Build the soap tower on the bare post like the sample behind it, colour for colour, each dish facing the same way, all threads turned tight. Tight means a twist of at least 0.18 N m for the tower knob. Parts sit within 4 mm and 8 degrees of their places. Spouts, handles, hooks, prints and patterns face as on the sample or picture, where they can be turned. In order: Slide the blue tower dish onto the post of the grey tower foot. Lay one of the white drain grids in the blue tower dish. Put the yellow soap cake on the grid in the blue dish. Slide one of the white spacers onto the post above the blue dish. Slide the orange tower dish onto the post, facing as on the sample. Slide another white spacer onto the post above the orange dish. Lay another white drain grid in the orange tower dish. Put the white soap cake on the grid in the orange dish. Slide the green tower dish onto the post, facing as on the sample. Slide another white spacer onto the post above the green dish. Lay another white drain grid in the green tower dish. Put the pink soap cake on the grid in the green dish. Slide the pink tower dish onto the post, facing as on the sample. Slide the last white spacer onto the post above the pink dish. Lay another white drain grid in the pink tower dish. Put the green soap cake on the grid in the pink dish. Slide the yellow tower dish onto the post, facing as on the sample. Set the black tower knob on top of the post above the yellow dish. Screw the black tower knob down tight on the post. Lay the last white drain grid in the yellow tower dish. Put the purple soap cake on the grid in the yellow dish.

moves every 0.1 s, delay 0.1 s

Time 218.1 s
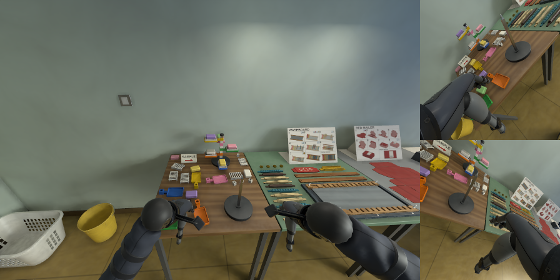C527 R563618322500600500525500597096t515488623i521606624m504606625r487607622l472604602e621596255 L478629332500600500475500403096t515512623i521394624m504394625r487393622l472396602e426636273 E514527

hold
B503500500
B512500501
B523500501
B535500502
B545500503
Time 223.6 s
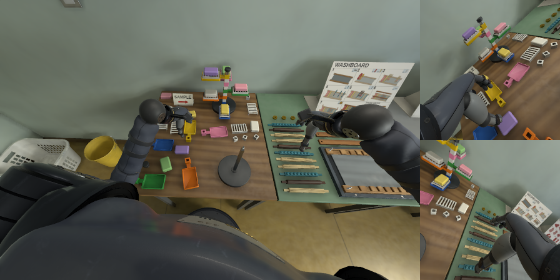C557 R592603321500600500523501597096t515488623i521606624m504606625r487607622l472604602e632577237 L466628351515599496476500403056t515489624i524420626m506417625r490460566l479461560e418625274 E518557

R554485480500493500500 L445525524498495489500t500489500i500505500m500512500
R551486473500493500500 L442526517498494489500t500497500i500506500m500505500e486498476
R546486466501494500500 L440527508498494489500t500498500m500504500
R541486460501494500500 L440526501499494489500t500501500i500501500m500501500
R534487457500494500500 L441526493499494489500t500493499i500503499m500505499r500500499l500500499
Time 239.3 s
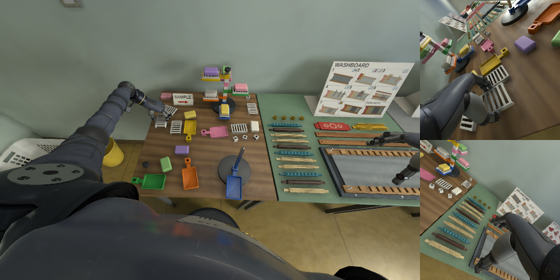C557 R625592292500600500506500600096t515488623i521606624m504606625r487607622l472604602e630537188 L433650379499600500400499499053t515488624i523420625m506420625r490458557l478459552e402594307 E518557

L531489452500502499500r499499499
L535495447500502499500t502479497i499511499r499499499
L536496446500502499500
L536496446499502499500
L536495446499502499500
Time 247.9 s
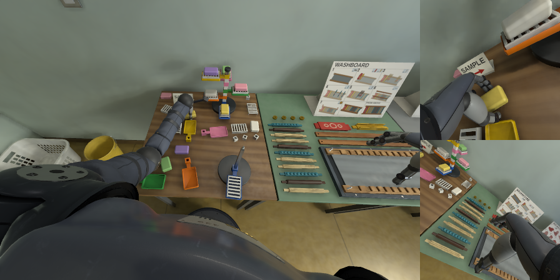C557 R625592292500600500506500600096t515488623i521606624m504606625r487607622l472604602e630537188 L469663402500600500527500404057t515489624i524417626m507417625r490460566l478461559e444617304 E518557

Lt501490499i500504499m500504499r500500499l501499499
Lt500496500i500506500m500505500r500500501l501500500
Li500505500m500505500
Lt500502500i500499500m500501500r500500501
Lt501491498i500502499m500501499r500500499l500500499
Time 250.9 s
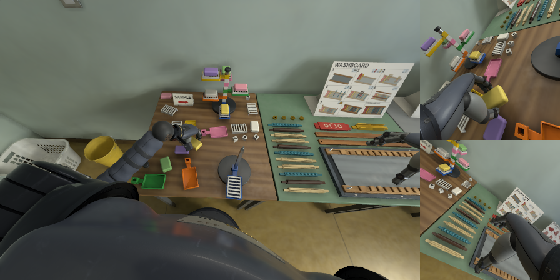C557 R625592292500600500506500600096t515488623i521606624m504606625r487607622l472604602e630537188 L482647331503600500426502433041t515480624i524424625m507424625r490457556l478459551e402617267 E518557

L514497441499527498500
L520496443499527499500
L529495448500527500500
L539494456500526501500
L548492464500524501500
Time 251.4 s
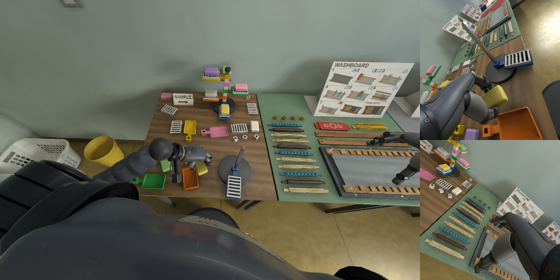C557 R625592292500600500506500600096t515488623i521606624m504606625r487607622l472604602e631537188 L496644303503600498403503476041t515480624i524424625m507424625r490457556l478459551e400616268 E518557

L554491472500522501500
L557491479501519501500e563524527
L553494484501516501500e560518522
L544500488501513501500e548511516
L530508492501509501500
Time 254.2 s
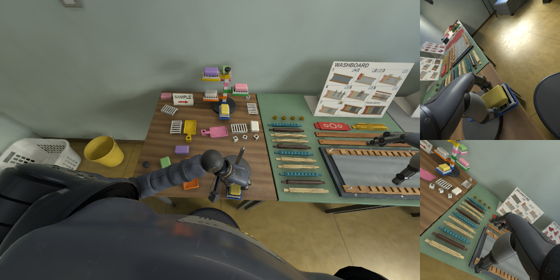C557 R625593292500600500506500600096t515488623i522605624m505606625r487580621l473592608e630537188 L527652290499600503401499513041t515480624i524424625m507424625r490457556l478459551e430627279 E518557

Rr502474452l505459452
Rr501496473
Rl500500483
Rr500500497
R497503503t500508501i500489501m500492500l501501498 Lt501489498i499506499m500506499
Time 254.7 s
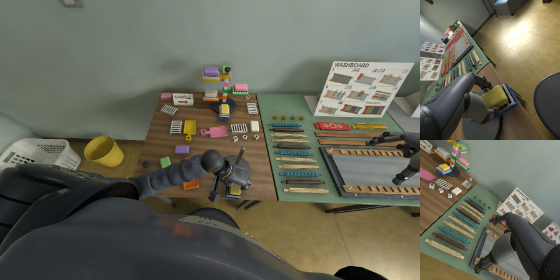C557 R625592292500600500506500600096t515488623i523606624m506606625r490540567l478538561e630537188 L527652290499600503401499513041t515480624i524424625m507424625r490457556l478459551e430627279 E518557

R491508508500501501500t500512501i500485501m500488500r500500499 Lt499500500i500501500m500501500
R482515516500503504500t500512501i501487500m500488500 Lt500501500i500498500m500498500
R474523525501505506500t500512500i501489500m500488500 Lt500502500i500497500m500497500
R468529531501506507500t500513500i500488500m500488500 Lt500502500i500496500m500496500
R464533534501506508500t500513500i500488500m500488500
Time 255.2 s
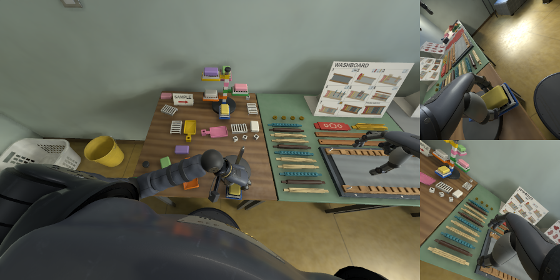C557 R614602302492600501512500599065t515506624i524584625m506588625r490540566l479539560e635550199 L527652290499600503401499513047t515483624i524421625m507421625r490457556l478459551e430627279 E518557

R462533535501506508500t500512500i500488500m500488500 L500494500t500507500i500495500m500495500r500501502l500501502
R462534535501507508500t500511500i500495500m500488500 L499484500i500497500m500497500r500501504l501503503
R462533535502507508500t500508500i500495500m500495500 L493474504500498499500r501503505l501502505
R462533534503507508500t500502500i500497500m500495500 L483468509500496499500r500501506
R462533534503507507500t500502500e485542537 L471467516499494498500
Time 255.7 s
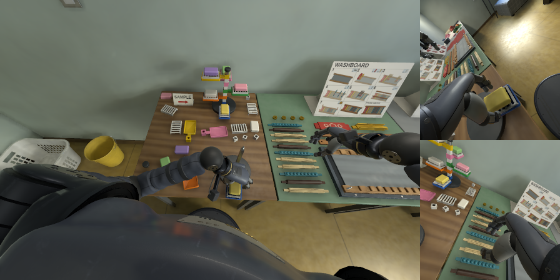C557 R593620321477597506525500597037t515521624i524572625m506574625r490540566l479539560e633577221 L524642292500600503401500510057t515489624i524417625m507417625r490460562l479461556e429626281 E518557

R461534534502507507500t500505499i500497499m500495499r500500499l500500499e481540536 L460469523498492497500r500499503l500500502
R461533535503506508500t500502500i500499500m500499500r500501500 L453472527498490496500r500500502e458484500
R461534534503506508500r500500501 L452473528498490496500r500500502l500500502e455481497
R462534533503507507500r500500501 L452474528498490496500e454477496
R463533534504507507500i500501500 L452473528498490496500l501500502e454473494
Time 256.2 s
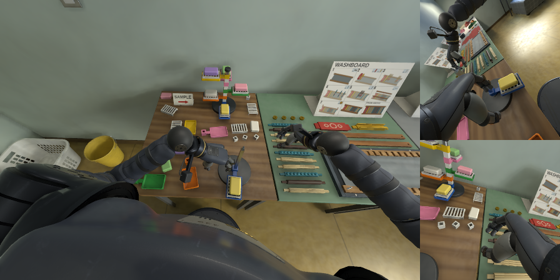C557 R574636338465593512535500594033t515523624i524571625m506571625r490540566l479539559e620597239 L503627304506600500400506495058t515489624i524417625m507417625r490459565l478461558e408617282 E518557

R464533533504507507500 L452474528499489496500e457472490
R466531531504506507500 L453474528499488497500e461472488
R472526525503505506500 L453474529499487498500e467474487
R481518517502504504500 L453475531500486498500e473477486
R491510509 L454476532500485500500e480482489
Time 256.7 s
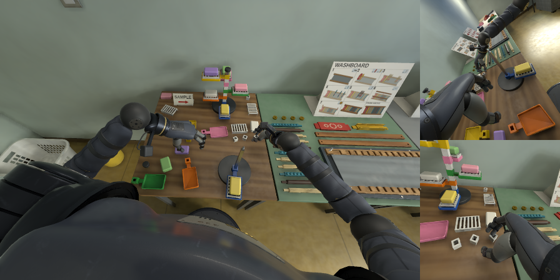C557 R556652355456587522545501589034t515522624i524572625m506571625r490540566l479539559e603611250 L475612321514599501405513471058t515489624i524417625m507417625r490459566l479461560e388603275 E518557

R497504504501501500500 L455477533500483502500e486486494
L456478535499480503500
L456479536499477504500
L457480537498476505500
L458481537498477506500
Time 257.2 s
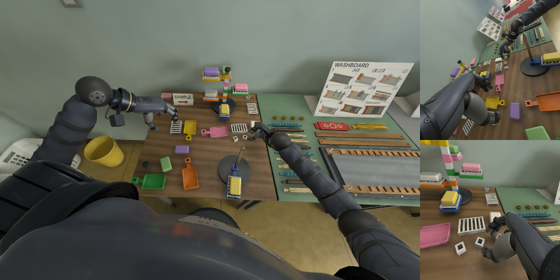C557 R555653356456587523546500589034t515522624i524572625m506571625r490540566l479539559e602611251 L454601338509600503420509441058t515489624i524417625m507417625r490459566l479461560e382595275 E518557

L462482534498479505500
L468485529498481504500
L476489521498486503500
L484493514499491503500
L491496508499495502500
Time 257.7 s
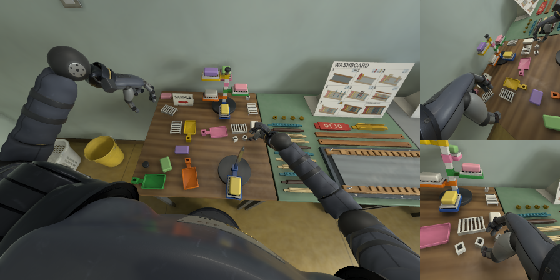C557 R555653356456587523546500589034t515522624i524572625m506571625r490540566l479539559e602611250 L436593354501600500444501417058t515489624i524417625m507417625r490459566l479461560e378585281 E518557

hold
hold
hold
R497506502
R493512504
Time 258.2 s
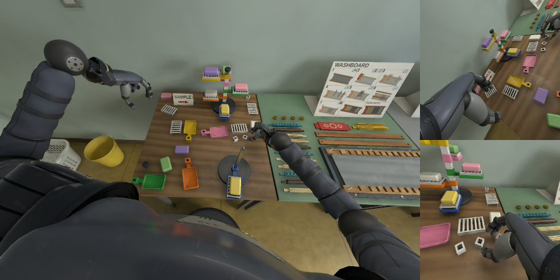C557 R555654356456587523546500589034t515522624i524572625m506571625r490540566l479539559e601612251 L435593354500600500445500416058t515489624i524417625m507417625r490459566l479461560e378584281 E518557

R491516505
R491516505
R492514504
R494511503
R497506501
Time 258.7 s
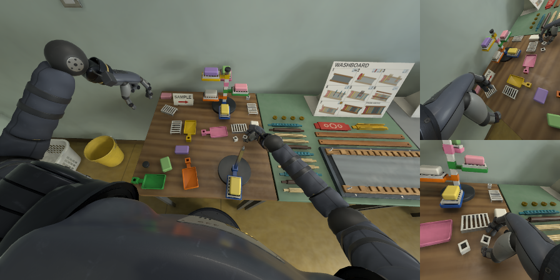C557 R550662359456587523546500589034t515522624i524572625m506571625r490540566l479539559e596614253 L435593354500600500445500416058t515489624i524417625m507417625r490459566l479461560e378584281 E518557

R499502500
hold
Rt500504500i500496500m500496500
Rt500512500i500488500m500488500
Rt500512500i500488500m500488500
Rt500503499i500499499m500498499
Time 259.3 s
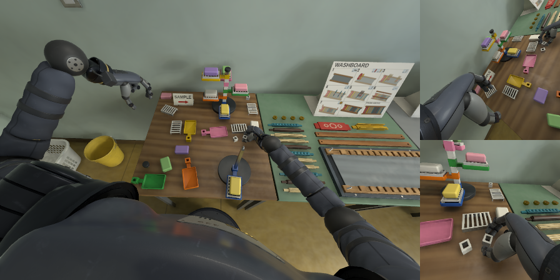C557 R550662359456587523546500589019t515529625i524563626m506563626r490540566l479539559e595615253 L435593354500600500445500416058t515489624i524417625m507417625r490459566l479461560e378584281 E518557

Rt501509497i499498499m500497498r500500498l500500499
Rt502517494i498495497m500494496r500500497l500500497
Rt502519494i498491497m500491496r500500497l501500497
Ri499490497r500500497
Rr500500497l501501498
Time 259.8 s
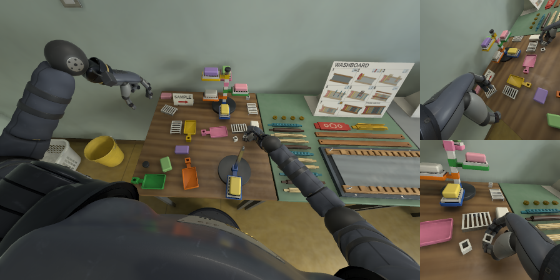C557 R550663359456587523546500589017t515532624i523564625m507563625r490540563l479539556e595615253 L435593354500600500445500416058t515489624i524417625m507417625r490459566l479461560e378584281 E518557

Ri499491498r500500497l500500498
Rr500500497l500500498
R500498500r500500497l500500498
R500488500
R500477500500499501500r500501498l500501498
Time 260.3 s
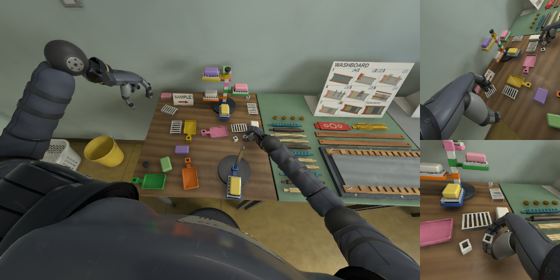C557 R550662359456587523546500589017t515531624i523564625m507563625r490540559l479540553e596614253 L435593354500600500445500416058t515489624i524417625m507417625r490459566l479461560e378584281 E518557

R497465498500496501500
R493458495500491500500e518484507
R487455491500484500500t501517494r500501499l500501499e523478509
R482455488500478500500t501519494i499490497m499490497e523474511
R478453485500474500500t501520493m499490496r499501499
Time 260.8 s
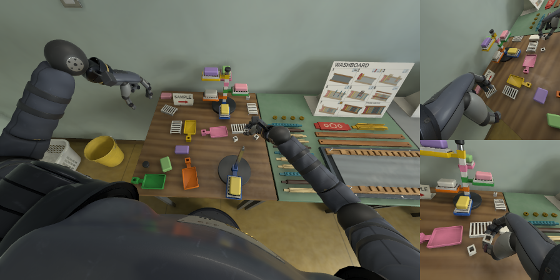C557 R546641356452587515530500595017t515532624i523564625m507563625r490541557l478541551e605605256 L435593354500600500445500416058t515489624i524417625m507417625r490459566l479461560e378584282 E518557

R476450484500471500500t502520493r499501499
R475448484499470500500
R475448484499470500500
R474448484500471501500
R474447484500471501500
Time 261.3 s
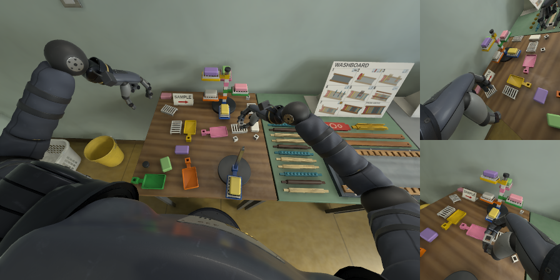C557 R531612345452587487473500596017t515532624i524563625m506563625r490542556l478542551e610590267 L435593354500600500445500416058t515489624i524417625m507417625r490459566l479461560e378584281 E518557

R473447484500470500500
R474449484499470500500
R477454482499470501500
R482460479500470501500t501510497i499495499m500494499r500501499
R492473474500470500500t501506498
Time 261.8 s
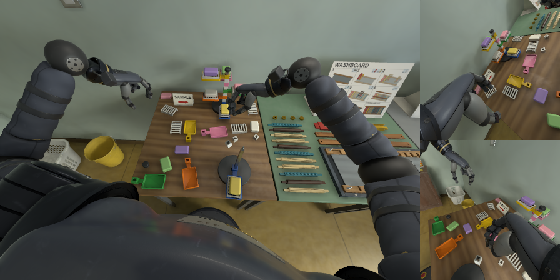C557 R520589336464587466431500572000t516547619i523556623m506555621r490542556l478542551e603578282 L435593354500600500445500416058t515489624i524417625m507417625r490459566l479461560e378584281 E518557

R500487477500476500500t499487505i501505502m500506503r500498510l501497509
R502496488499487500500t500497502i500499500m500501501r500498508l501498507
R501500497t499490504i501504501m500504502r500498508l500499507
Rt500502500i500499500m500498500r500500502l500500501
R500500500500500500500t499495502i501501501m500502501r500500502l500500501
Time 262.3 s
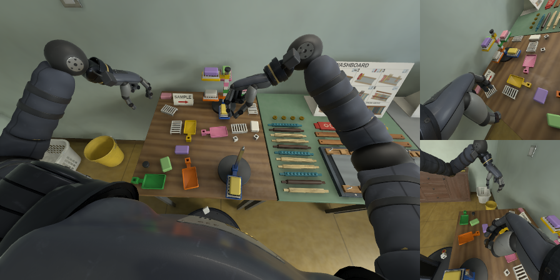C557 R520584328476587457413500549003t516539623i523558624m506557624r490540565l478539559e600577284 L435593354500600500445500416058t515489624i524417625m507417625r490459566l479461560e378584281 E518557

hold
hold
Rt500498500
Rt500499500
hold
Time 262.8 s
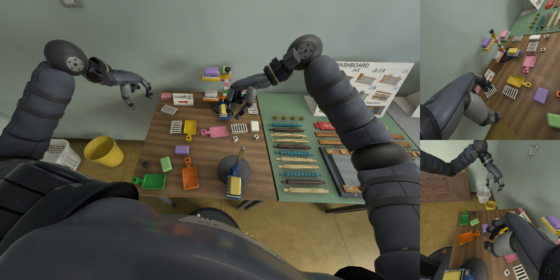C557 R520583328476587457413500549007t515536624i524558625m506558625r490540566l478539559e600577284 L435593354500600500445500416058t515489624i524417625m507417625r490459566l479461560e378584281 E518557

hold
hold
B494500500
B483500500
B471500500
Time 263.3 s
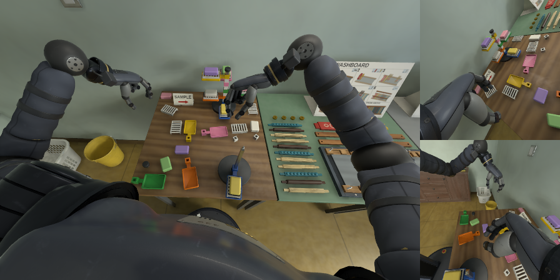C558 R520584328475586456413500549008t515535624i524558625m506558625r490540566l478539559e600576283 L435593354500600499445499416058t515489624i524417625m507417625r490459566l479461560e377584280 E518557

B460500500
B451500500
B443500500
B438500500
B435500500
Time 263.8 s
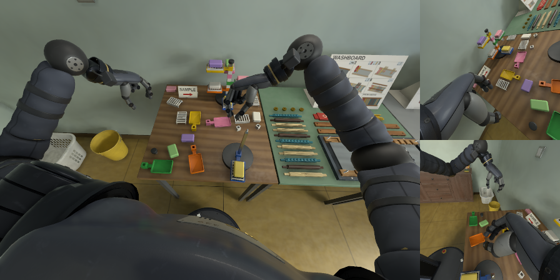C557 R520583328476587456413500549008t515535624i524558625m506558625r490540566l478539559e599577281 L435593354500600499445499416058t515489624i524417625m507417625r490459566l479461560e377584278 E518557

B434500500
B435500499
B439500499
B445500500
B454500500
